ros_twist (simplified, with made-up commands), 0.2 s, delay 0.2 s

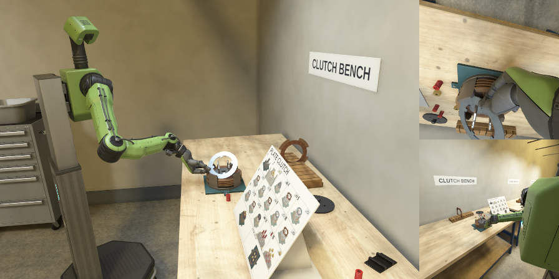R 416 -508 87, 64 -76 -7, 12 20 -97, 0, tips 28 44 124, 22 54 126, 6 47 122, -10 43 56. Base. Camera -268 -1573 646, 52 79 -32, 83 -56 -5

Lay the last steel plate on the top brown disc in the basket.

twist: {linear: {x: -0.001, y: 0.000, z: 0.001}, angular: {x: 0.17, y: -0.17, z: 0.04}}
gripper: {position: 0.000}
thumb: {thumb_x: -0.013, thumb_y: -0.001, thumb_z: 0.001}
index: {index_x: 0.000, index_y: 0.008, index_z: 0.004}
middle: {middle_x: 0.001, middle_y: 0.005, middle_z: 0.005}
ring: {ring_x: 0.000, ring_y: 0.000, ring_z: 0.000}
cmd_vel: {linear: {x: 0.000, y: 0.000}, angular: {z: 0.00}}
